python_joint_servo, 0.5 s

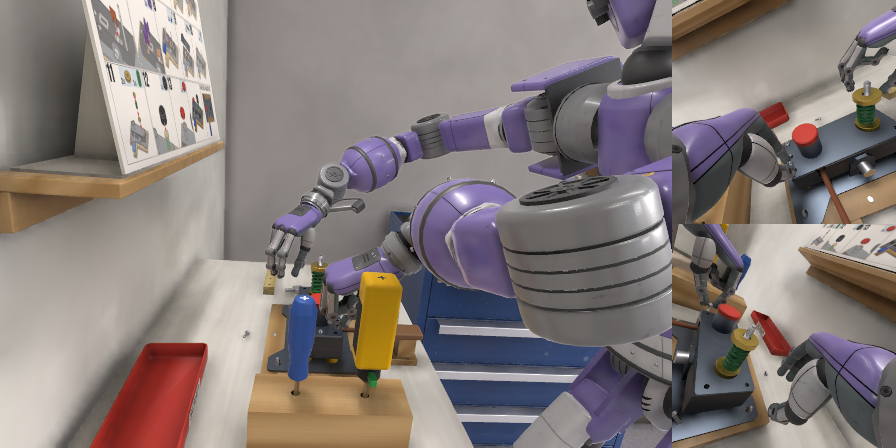R joints 88 72 -90 95 131 -24 -63, 515 -267 93, 19 22 -96, 64 71 29, 40, tips 15 19 124, 24 74 126, 6 75 125, -10 40 66. L joints 97 19 -102 117 24 -82 110, 440 -68 94, 8 -19 -98, -100 0 -8, 0, tips 16 -38 125, 16 -57 125, 6 -44 68, -10 -41 60. Torso joints 454. Base. Camera 552 501 403, -16 -95 -26, -99 14 9
right.servo_j([1.536, 1.251, -1.562, 1.653, 2.280, -0.419, -1.091])
right.gripper.move(0.040)
right.move_thumb(0.015, 0.019, 0.124)
right.move_index(0.024, 0.074, 0.126)
right.move_middle(0.006, 0.075, 0.125)
right.move_ring(-0.010, 0.040, 0.066)
left.servo_j([1.686, 0.334, -1.787, 2.034, 0.419, -1.437, 1.925])
left.gripper.move(0.000)
left.move_thumb(0.016, -0.038, 0.125)
left.move_index(0.016, -0.057, 0.125)
left.move_middle(0.006, -0.044, 0.068)
left.move_ring(-0.010, -0.041, 0.060)
torso.move(0.454)
base.move(0.000, 0.000, 0.000)

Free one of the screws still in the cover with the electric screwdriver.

left.servo_j([1.669, 0.334, -1.796, 2.015, 0.399, -1.420, 1.924])
left.move_thumb(0.015, -0.042, 0.124)
left.move_index(0.017, -0.053, 0.124)
